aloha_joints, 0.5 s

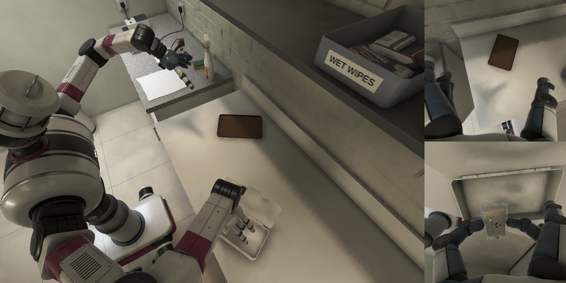R joints 136 53 33 108 -71 -64 102, 490 -351 95, 1 -1 -100, 44 -90 1, 36, tips 0 -28 129, 23 88 140, 0 26 131, -23 88 140. L joints 111 51 97 102 84 74 -56, 627 211 329, 61 -22 -76, -34 -94 0, 126, tips 0 88 139, 23 -101 130, 0 -86 141, -23 -86 140. Torso joints 239. Camera 382 -548 864, 23 56 -79, 89 -46 -7
[1.944, 0.888, 1.684, 1.780, 1.472, 1.292, -0.980, 1.00, 0.000, 0.088, 0.139, 0.023, -0.101, 0.130, 0.000, -0.086, 0.141, -0.023, -0.086, 0.140, 2.375, 0.917, 0.567, 1.877, -1.241, -1.122, 1.779, 0.28, 0.000, -0.028, 0.129, 0.023, 0.088, 0.140, 0.000, 0.026, 0.131, -0.023, 0.088, 0.140, 0.239]

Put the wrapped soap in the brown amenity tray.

[1.945, 0.887, 1.685, 1.778, 1.472, 1.292, -0.980, 1.00, 0.000, 0.088, 0.138, 0.023, -0.100, 0.131, 0.000, -0.086, 0.141, -0.023, -0.086, 0.141, 2.489, 0.847, 0.669, 1.852, -1.105, -1.266, 1.720, 0.17, 0.000, -0.023, 0.127, 0.023, 0.078, 0.145, 0.000, 0.019, 0.128, -0.023, 0.078, 0.145, 0.239]
